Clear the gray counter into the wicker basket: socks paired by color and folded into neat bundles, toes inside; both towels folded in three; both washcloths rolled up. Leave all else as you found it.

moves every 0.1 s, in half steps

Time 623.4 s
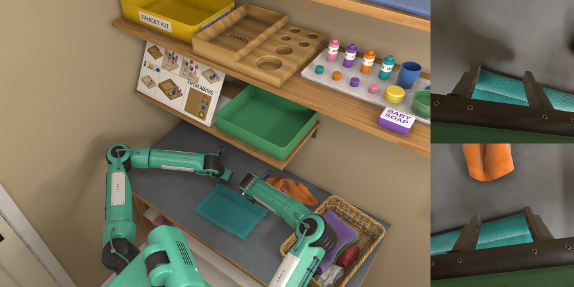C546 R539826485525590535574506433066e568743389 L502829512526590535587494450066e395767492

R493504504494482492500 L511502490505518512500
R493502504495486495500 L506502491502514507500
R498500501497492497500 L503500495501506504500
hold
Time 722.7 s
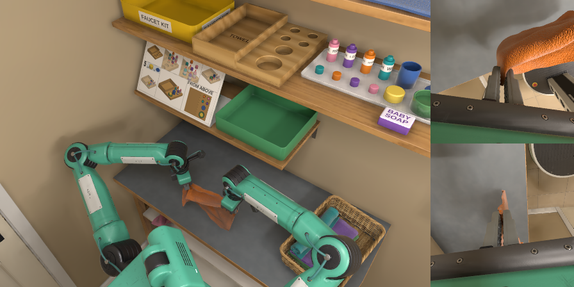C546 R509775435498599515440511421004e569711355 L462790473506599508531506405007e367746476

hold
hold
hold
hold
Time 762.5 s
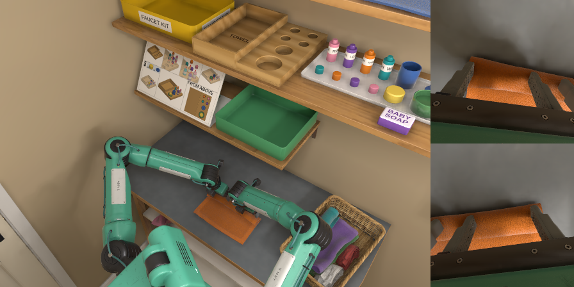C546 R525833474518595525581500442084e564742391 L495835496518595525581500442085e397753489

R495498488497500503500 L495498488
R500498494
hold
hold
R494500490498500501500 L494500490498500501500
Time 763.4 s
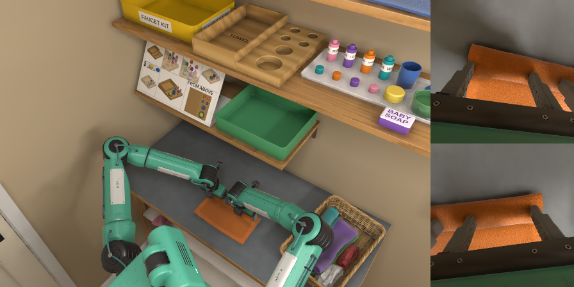C546 R521834469514597520581500442084e566743391 L492836491515597519581499442085e395753488

R486500480492500506500 L486500480492500506500
R486500480492500506500 L486500480494500507500
R490500481495500505500e500502502 L488500483495500505500
R495498488 L493498488
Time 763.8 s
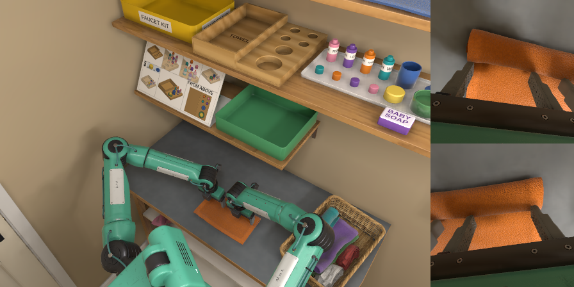C546 R519834466510598515582500442084e566743390 L489836487511598515581500442085e394754488

R497498495
L500498498
hold
hold
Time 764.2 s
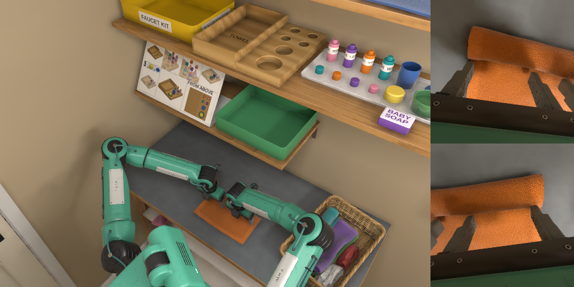C546 R518834465510598514582500442084e566743390 L488836487511598514581500442085e394754488

hold
L502482500505500497500
L507468506510500494500
L519468521513500491500e503486497
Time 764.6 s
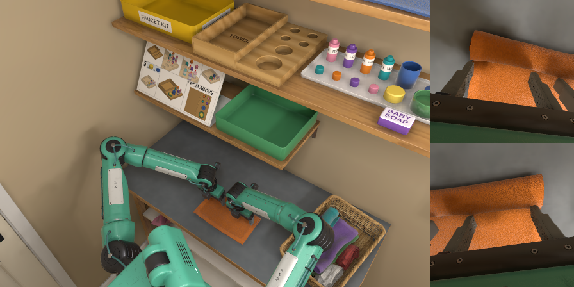C546 R518834465510598514582500442084e566743390 L490832488514597519581500442085e393753488

L533476539516500487500e513490499
L541492549517500488500e522500503
L539506551517500488500e525510506
L530518538515500489500
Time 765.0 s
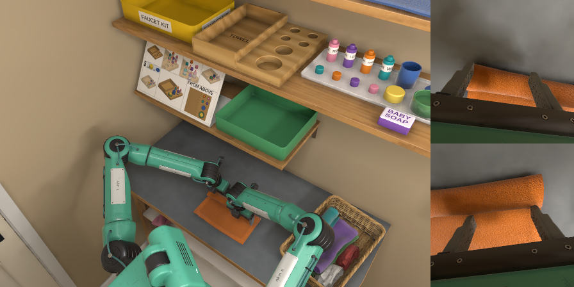C546 R518834465510598514582500442084e566743390 L498832499522593530581500442085e396752488

L519528523513500491500
L503530503
L493526488
L493514486
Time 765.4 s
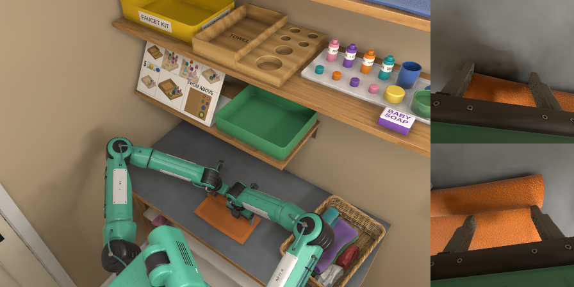C546 R518834465510598514582500442084e566743390 L498839500525591534581500441085e398755489

L498502493
hold
hold
R502482499503502497500
R507468506508500494500
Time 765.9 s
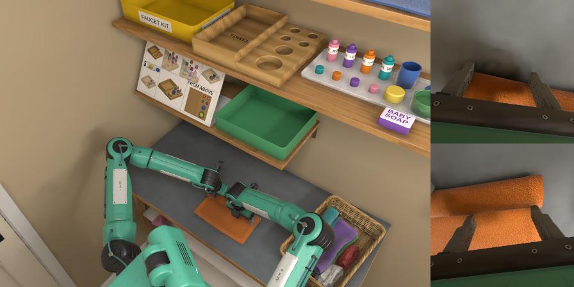C546 R519833465511598515581500442084e566742390 L498839500525591534581500441085e397755489

R519468523515500491500
R533478539517500488500
R541492549517500488500
R539506549517500488500
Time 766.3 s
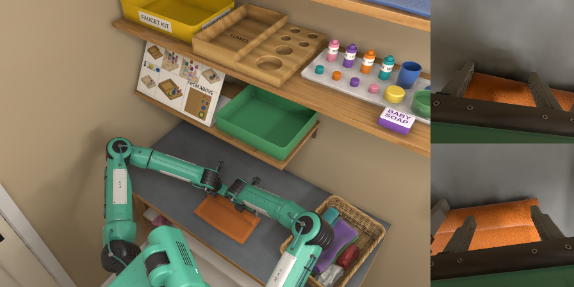C546 R525829473519595526581500442084e565739390 L498839500525591534581500441085e397755489

R532520539515500489500
R519530523510500492500e487514517
R503530503507500496500
R491526487
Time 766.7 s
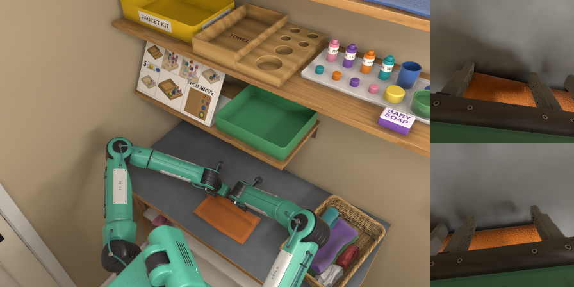C546 R529834480524591533581500442084e562741392 L498839500525591534581500441085e397755489

R491514485
hold
hold
hold
R496496493 L496496493
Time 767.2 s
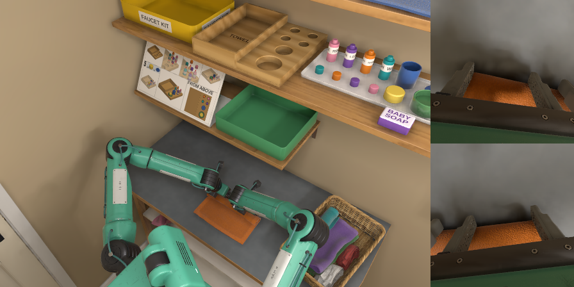C546 R528837478524591534581500442084e562742393 L498839500525591534581500441085e397755489

R491494485 L491496485
R488492481 L488492481
R486490480498500501500 L487490478500500502500
R487488478 L484488480497500503500
